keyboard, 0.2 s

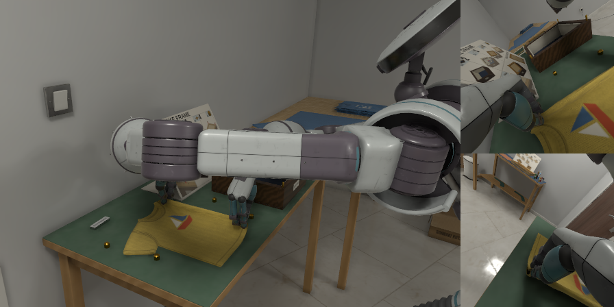R 53 589 1026, 1 100 0, -47 0 -88, 0, tips 23 48 154, 31 63 155, 10 62 153. L -202 589 1171, 0 100 1, -48 1 -88, 0, tips 22 -46 154, 30 -64 155, 7 -60 153. Base. Camera 637, 1 34 94, 100 -3 0

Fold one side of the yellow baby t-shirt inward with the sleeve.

R> d4 f5 w6 L> d4 f5 w6
